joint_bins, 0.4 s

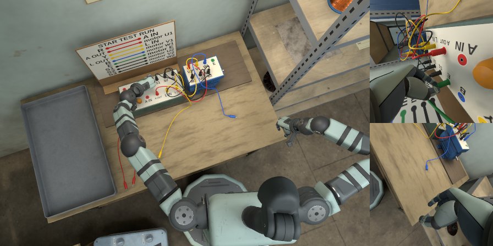R joints 120 63 50 127 56 5 -62, 382 -256 971, -28 -16 -95, 80 50 -33, 17, tips 13 18 105, 13 60 106, 5 36 62, -8 34 55. L joints 93 36 19 47 -37 -22 -112, 687 350 950, 71 13 -69, -19 98 -2, 0, tips 13 -33 104, 15 -47 106, 5 -38 53, -8 -37 47. Torso joints 813. Base. Camera 135 201 2268, 24 -1 -97, -6 -100 0

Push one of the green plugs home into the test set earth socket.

129 130 128 130 129 129 128 54 128 128 128 128 128 128 128 128 128 128 128 128 141 128 121 141 131 132 127 0 127 132 130 127 124 130 128 129 130 128 128 128 128 128 128 128
